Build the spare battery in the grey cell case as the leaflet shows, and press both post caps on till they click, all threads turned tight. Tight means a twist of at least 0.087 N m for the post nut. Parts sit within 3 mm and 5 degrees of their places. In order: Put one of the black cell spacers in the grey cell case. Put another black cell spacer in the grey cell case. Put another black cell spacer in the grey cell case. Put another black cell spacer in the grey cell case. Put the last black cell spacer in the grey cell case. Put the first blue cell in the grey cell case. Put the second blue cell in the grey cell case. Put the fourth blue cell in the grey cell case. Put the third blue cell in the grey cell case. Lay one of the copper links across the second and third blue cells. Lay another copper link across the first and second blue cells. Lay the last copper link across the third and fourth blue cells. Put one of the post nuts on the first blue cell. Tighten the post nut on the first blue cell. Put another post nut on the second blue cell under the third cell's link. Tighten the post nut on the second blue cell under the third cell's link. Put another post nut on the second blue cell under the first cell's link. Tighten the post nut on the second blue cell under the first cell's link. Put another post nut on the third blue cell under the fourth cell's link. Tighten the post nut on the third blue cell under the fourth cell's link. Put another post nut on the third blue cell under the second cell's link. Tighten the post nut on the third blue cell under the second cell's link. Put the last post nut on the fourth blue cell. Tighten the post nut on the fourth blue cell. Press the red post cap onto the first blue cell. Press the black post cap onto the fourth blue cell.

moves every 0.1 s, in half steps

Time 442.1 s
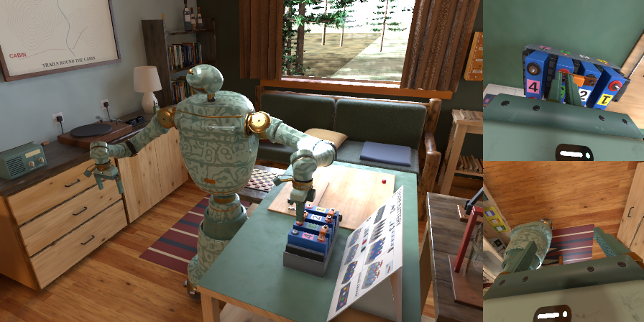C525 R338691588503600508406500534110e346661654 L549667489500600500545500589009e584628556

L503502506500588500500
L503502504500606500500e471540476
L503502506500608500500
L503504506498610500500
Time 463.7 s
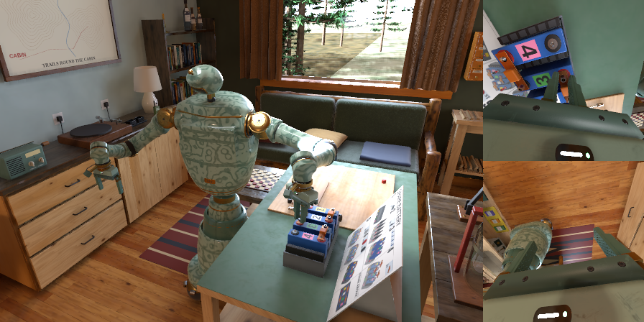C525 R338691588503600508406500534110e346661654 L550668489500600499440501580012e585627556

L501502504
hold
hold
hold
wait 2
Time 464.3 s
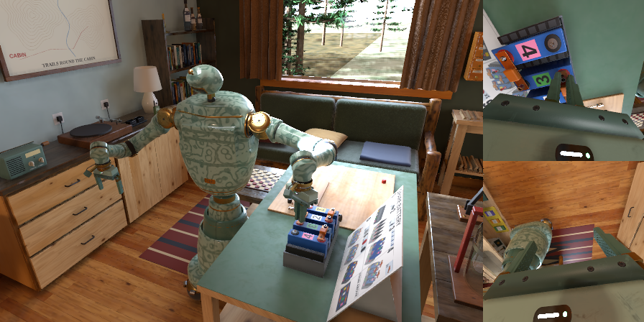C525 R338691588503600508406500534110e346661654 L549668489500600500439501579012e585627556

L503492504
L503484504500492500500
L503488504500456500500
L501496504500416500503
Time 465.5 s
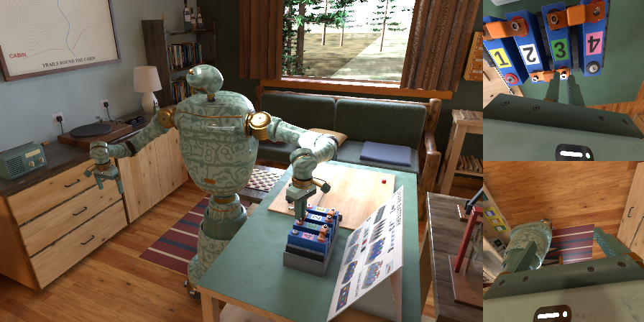C525 R338691588503600508406500534110e346661654 L549665489501600501435501424015e585621556

L501502504500394500500
L501502504500394502500
L501502504500392502500
L502502502500392500500
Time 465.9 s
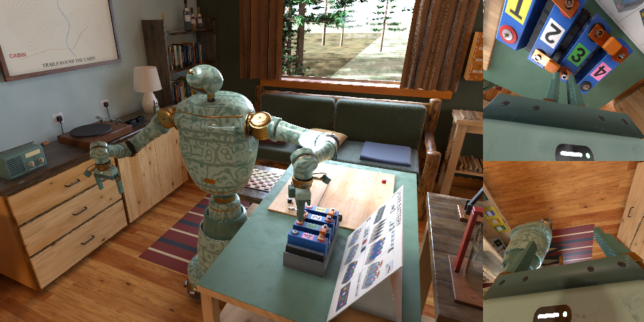C525 R338691588503600508406500534110e346661654 L550666490500600501507501400015e586620557

L502502502500392500500
L500502502500392500500
L501502504500392500500
L501502504500392500500
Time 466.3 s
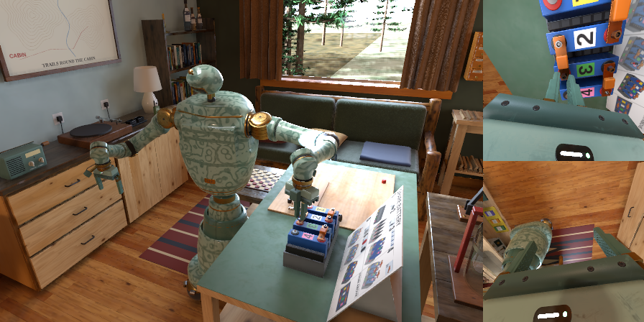C525 R338691588503600508406500534110e346661654 L549666490500600501575501434015e586619557

L501500504500392500500
L501502504500398502500
L502510502498428502500
L502518502500462500500
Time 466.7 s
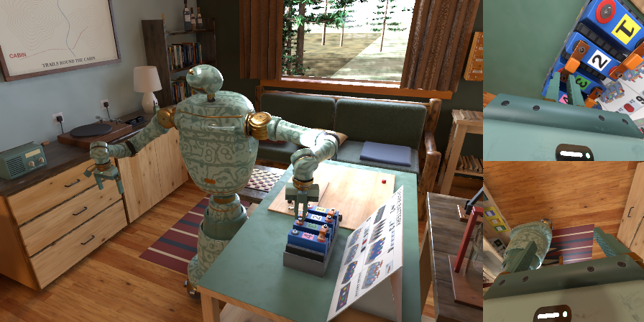C525 R338691588503600508406500534110e346661654 L550667490499600500599501489015e586618557

L499516504
L500508502500498500500
hold
L501500504498500500485
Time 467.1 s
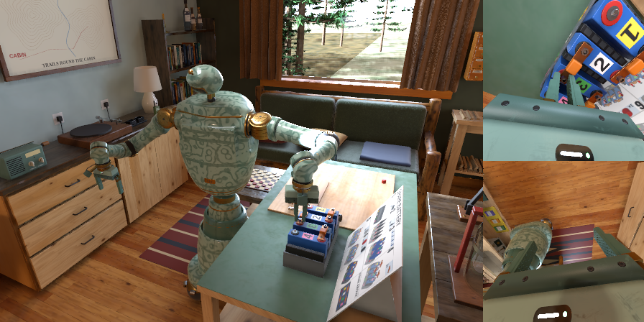C525 R338691588503600508406500534110e346661654 L549668489500600500600500492015e586619557

hold
hold
hold
L499500504500508502500
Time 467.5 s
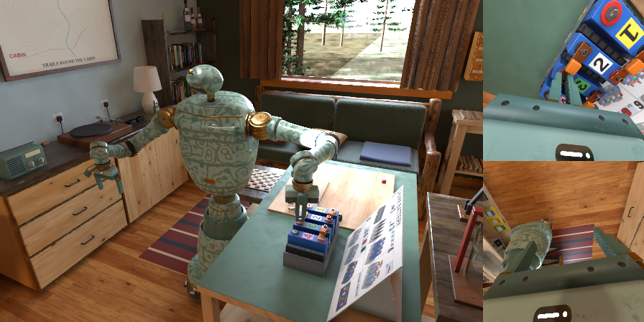C525 R338691587503600508406500534110e346661654 L550668489500600500600500492009e586618557

L499500504500544502500
L499500504500584500500
L499500504500606500500
L499500504500608500500
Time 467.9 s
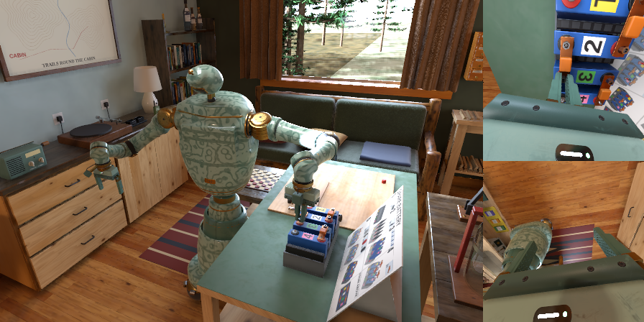C525 R338691587503600508406500534110e346661654 L550668489500600500578501437009e586619557

L499500504500608500500
L499500504500610500500
L499500504500610500500
L499500506500610500500
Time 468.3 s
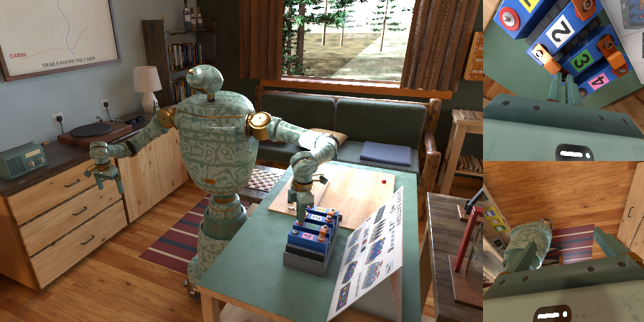C525 R338691587503600508406500534110e346661654 L550668489501600500510500400009e586620557

L499500508500610500500
L499500508502610500500
L499500508502610500500
L499500508502610500500e481514477
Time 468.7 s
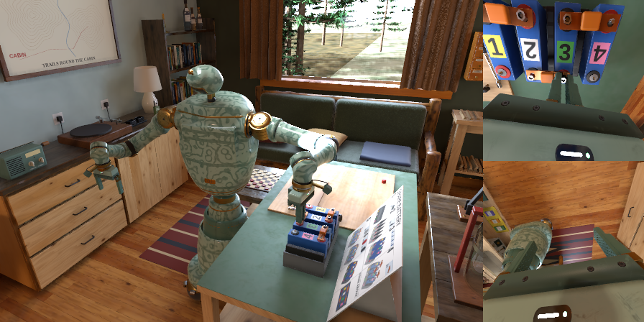C525 R338691587503600508406500534110e346661654 L550668489501600500436501423009e585622556

L499500508500610500500
L501500508500612500500
L501500508502610500500
L501500508502610500500
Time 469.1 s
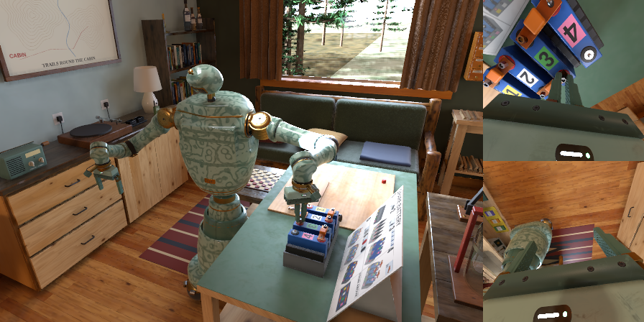C525 R338691587503600508406500534110e347661654 L550668489501600500400501493009e586622557

L501500508502610500500
L501500508500610500500
L501500506500610500500
L503500506500602500500
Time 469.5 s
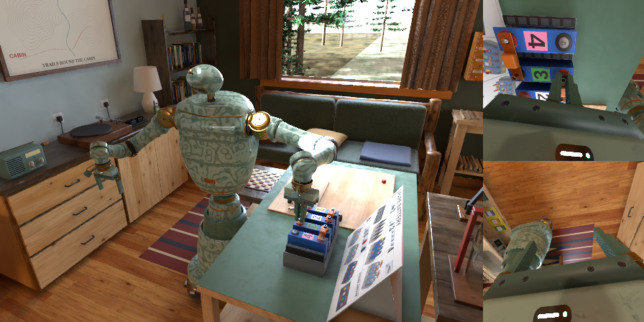C525 R338691587503600508406500534110e347661654 L549669489500600499425501566009e585624557

L503500506500566500500
L503500506500524500510
L503500506500504500503
hold
